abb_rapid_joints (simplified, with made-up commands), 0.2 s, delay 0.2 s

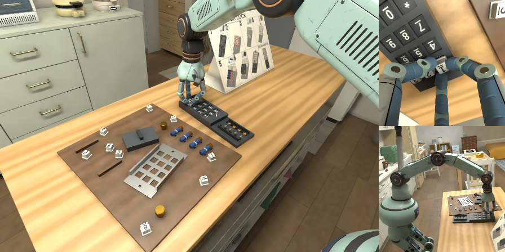R joints 17 55 58 3 59 -45, 606 -198 46, -1 0 -100, 90 44 -1, 15, tips 0 -17 146, 13 7 146, -13 7 146. Torso joints 262. Base. Camera 148 299 467, 52 -57 -63, -72 -70 4
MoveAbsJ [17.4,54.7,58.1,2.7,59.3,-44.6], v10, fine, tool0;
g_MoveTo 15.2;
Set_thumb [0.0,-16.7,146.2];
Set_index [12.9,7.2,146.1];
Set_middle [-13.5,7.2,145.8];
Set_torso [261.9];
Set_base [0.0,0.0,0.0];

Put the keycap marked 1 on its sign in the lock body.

MoveAbsJ [17.4,55.0,57.9,2.7,59.2,-44.6], v10, fine, tool0;
g_MoveTo 0.4;
Set_thumb [0.0,-12.1,144.5];
Set_index [8.4,3.8,143.6];
Set_middle [-9.1,3.6,143.3];
